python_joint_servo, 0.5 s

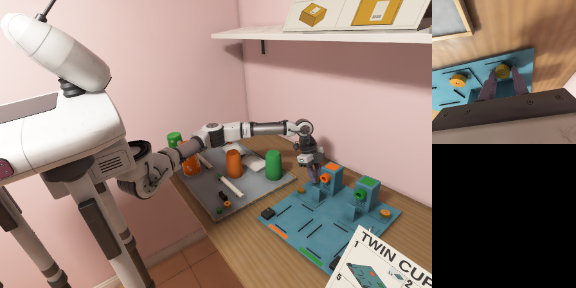R joints -26 87 91 64 -102 -76 49, 891 -134 835, 3 -32 -95, 99 10 0, 31. Torso joints 596. Base. Camera 203 -700 1508, 37 80 -48, 86 -48 -15
arm.servo_j([-0.460, 1.524, 1.583, 1.114, -1.779, -1.322, 0.847])
arm.gripper.move(0.031)
torso.move(0.596)
base.move(0.000, 0.000, 0.000)

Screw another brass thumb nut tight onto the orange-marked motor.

arm.servo_j([-0.458, 1.541, 1.600, 1.140, -1.788, -1.306, 0.819])
arm.gripper.move(0.030)
torso.move(0.594)
base.move(0.000, 0.000, 0.002)
